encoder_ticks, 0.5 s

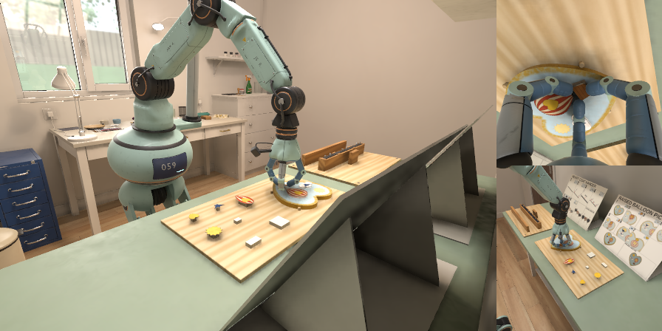R joints -11 42 91 -2 39 -107, 516 108 29, -1 0 -100, -50 87 1, 22, tips 0 -19 132, 16 9 133, -17 9 133. Torso joints 270. Base. Camera 946 -482 335, -66 68 -32, 71 70 1
1921,2525,3088,2023,2494,832,22,0,-19,132,16,9,133,-17,9,133,270,0,0,2048

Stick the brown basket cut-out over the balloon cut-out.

1921,2535,3086,2022,2486,832,20,0,-20,132,16,9,132,-17,8,132,270,0,0,2048
